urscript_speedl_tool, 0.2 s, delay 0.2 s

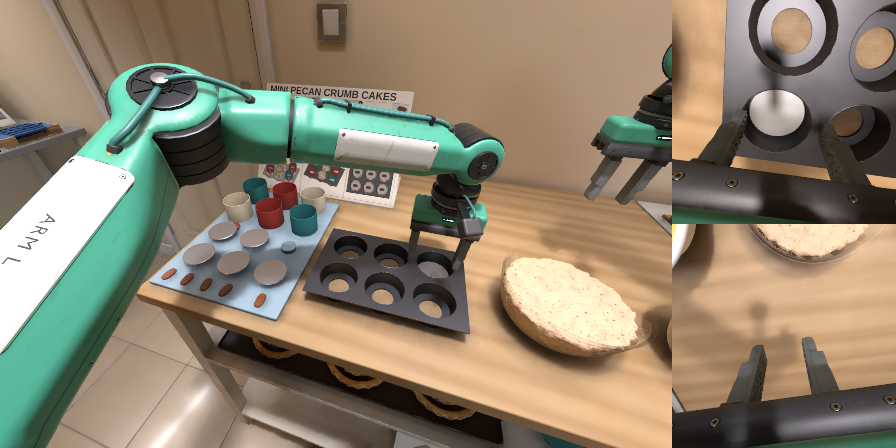R 470 241 389, 0 100 0, -95 0 30, 36. L 186 363 358, -1 100 0, -96 -1 30, 71. Base. Head -1 38. Camera 1254, 0 62 79, 100 0 0

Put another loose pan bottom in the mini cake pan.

speedl(in_tool([0.000, 0.000, 0.000, 0.00, 0.00, 0.00]), a=5) # right
rq_move(172) # right
speedl(in_tool([0.067, 0.204, -0.010, 0.00, 0.00, 0.00]), a=5) # left
rq_move(83) # left
set_base([0.000, 0.000, 0.00])
set_head([0.00, 0.00])
